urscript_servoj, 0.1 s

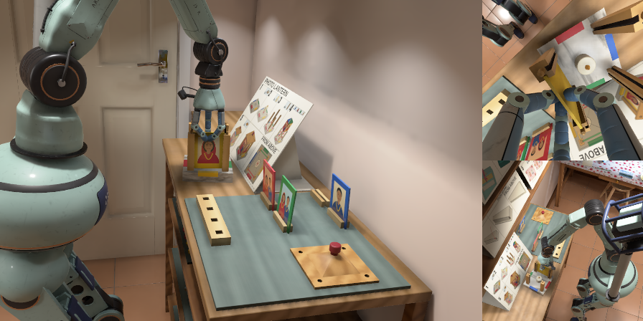R joints -21 19 122 -4 31 4, 367 152 136, 2 2 -100, 93 36 2, 1, tips 0 -10 143, 9 4 144, -6 1 143. Torso joints 290. Base. Camera 127 -1054 533, 26 90 -35, 97 -25 6
servoj([-0.3751, 0.3279, 2.1347, -0.0678, 0.5464, 0.0615])
rq_move(253)
set_thumb([0.000, -0.010, 0.143])
set_index([0.009, 0.004, 0.144])
set_middle([-0.006, 0.001, 0.143])
set_torso([0.290])
set_base([0.000, 0.000, 0.0000])

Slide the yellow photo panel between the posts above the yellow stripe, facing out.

servoj([-0.3732, 0.3412, 2.1425, -0.0698, 0.5222, 0.0615])
rq_move(255)
set_thumb([0.000, -0.003, 0.140])
set_index([-0.006, -0.004, 0.134])
set_middle([0.007, -0.001, 0.135])
